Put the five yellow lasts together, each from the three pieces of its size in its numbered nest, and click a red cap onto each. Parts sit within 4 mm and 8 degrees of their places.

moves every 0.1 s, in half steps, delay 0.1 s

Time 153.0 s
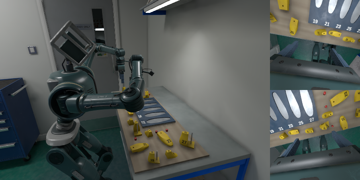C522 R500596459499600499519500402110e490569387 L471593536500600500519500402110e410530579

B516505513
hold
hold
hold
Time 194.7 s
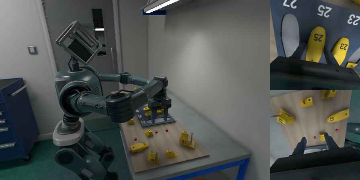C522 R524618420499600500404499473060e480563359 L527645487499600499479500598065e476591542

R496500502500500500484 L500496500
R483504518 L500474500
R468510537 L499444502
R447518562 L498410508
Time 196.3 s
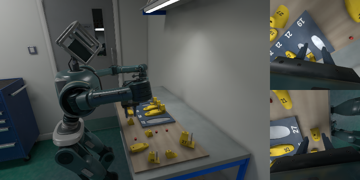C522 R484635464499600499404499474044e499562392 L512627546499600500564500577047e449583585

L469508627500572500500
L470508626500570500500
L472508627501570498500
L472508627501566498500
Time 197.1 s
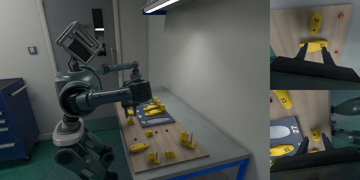C522 R485635464499600500404499474044e499562392 L498630603500600500600500490047e424583598

L488528546501506498500
L496522516
L500508504
hold
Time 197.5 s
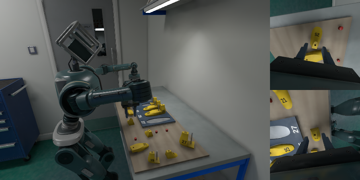C522 R485635464499600500404499474044e499562392 L496634613500600500599500486047e422584599

hold
L501500498
hold
L502500497
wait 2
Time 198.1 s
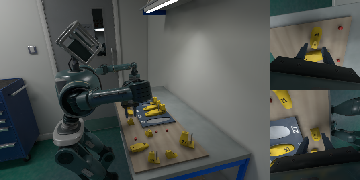C522 R485635464499600500404499474044e499562392 L496635612500600500599500486047e422584599

hold
R501518498
R501536498
R501540498
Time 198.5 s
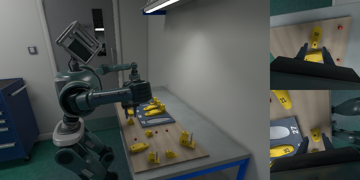C522 R485637463499600500404499474044e500563392 L496635612500600500599500486047e422584599

R500532500500500500471
R500518500
hold
hold
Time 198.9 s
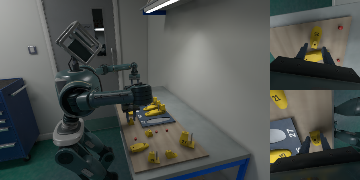C522 R485643463499600500404499474029e500567393 L496635612500600500599500486047e422584599

R500500500
hold
R500496500
R504476505e497480505
R514454515500496500500
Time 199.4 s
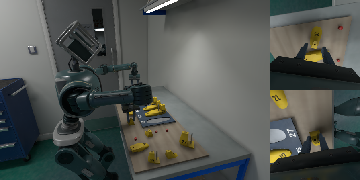C522 R485643463499600500404499474026e500567393 L496635612500600500599500486047e422584599

R542450540500476500500
R567456564500454500500
R576462573498436499500
R571466570501424498500
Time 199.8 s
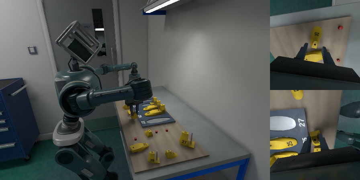C522 R493633471499600499409499458026e501562398 L496634612500600500599500486047e422584599

R566466565501418498500
R567466564501418498500
R568468566501418498500
R568468566501416498500
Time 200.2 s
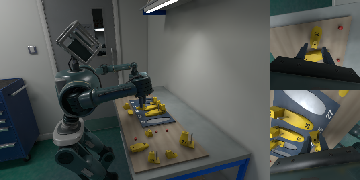C522 R507626486499600499447499415026e502563411 L496634612500600500599500486047e422584599

R569466565501416498500
R569468565501422498500
R567472564500440500500
R564476562498460499500
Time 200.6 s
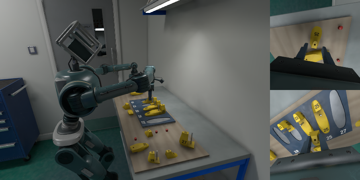C522 R522619500499600500503500400026e501564427 L496634612500600500599500486047e422584599

R546494545499478497500
R521518519
R508524502
hold
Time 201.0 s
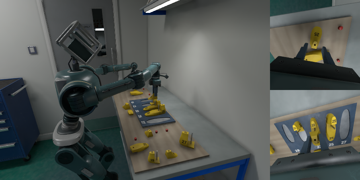C522 R531618509499600499522500403026e497567443 L496635612500600500599500486047e422584599

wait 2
R500500500
hold
R500502500 L500502500
R502506501 L500506500
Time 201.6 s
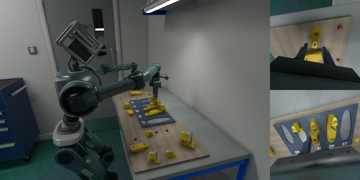C522 R531620509499600500522500402026e497567443 L496635612500600500599500486047e422584599

R502512501 L500510500
R502514501 L500514500
R500516500501498498500 L500514500499500502500
R500522500 L500512500
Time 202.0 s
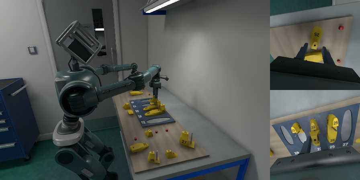C522 R532622509499600500522500402026e497568443 L496636612500600500599500486047e422584599

R500528500500500500500 L500512500
R500532500 L500512500
R500532500 L500510500
R500532500 L500508500
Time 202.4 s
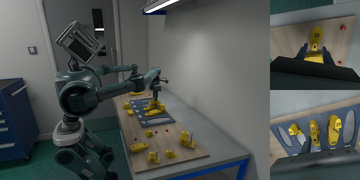C522 R532626509500600500523500403026e497571442 L496639612500600500599500486047e423585598

R500530500 L500510500
R500522500 L500510500
R500514500 L500508500
L500508500
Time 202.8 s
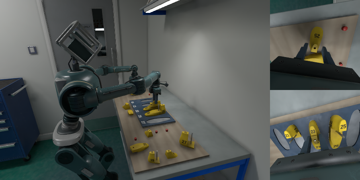C522 R532633509499600500523500403026e498574442 L496641612500600500599500486047e423586598

R500502500500500500513 L500508500500500500471
hold
hold
hold
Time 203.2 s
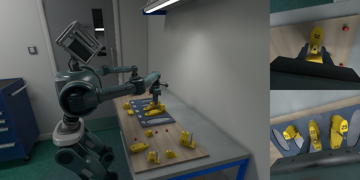C522 R532634509500600500523500403031e498575442 L496643612500600500599500486042e423586598

hold
hold
R500492500 L500492500
R500468500 L501468498
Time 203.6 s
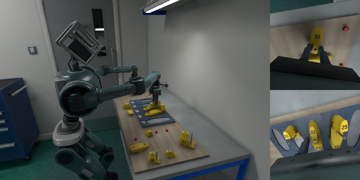C522 R532634509500600500523500403039e498575442 L496643612500600500599500486029e423586598

R502444492 L504442489500498500500
R509428468500502500500 L513422461500492500500
R516430440500506500508 L523422430500484500500e521472496
R525458408500512500500 L533446401502470501500
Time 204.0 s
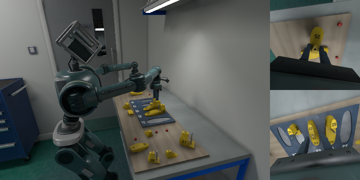C522 R533622505500600500522500402039e498569440 L498630607500600500599500490029e423583598

R530490386500518500500 L536472385500456500500
R532504375501524503500e516492387 L539486379500444500500
R532502375501528503500 L539486379500436500500
R531502377500528500500 L540486378500432500500
